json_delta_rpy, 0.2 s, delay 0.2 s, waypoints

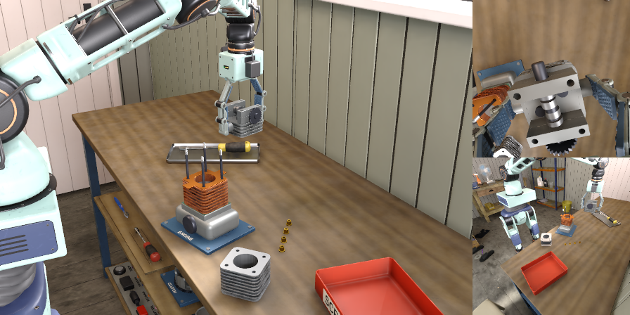R 565 325 217, -1 0 -100, 94 35 -1, 108. Base. Camera 97 -823 680, 33 85 -41, 93 -38 -3

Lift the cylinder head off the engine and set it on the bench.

{"arm": {"position": {"x": 9.2, "y": 5.6, "z": -48.7}, "rotation": {"roll": 0.0, "pitch": -0.8, "yaw": -0.5}, "grip": 0.72}, "base": {"forward": 0.3, "left": 0.2, "turn_left": 0.0}}
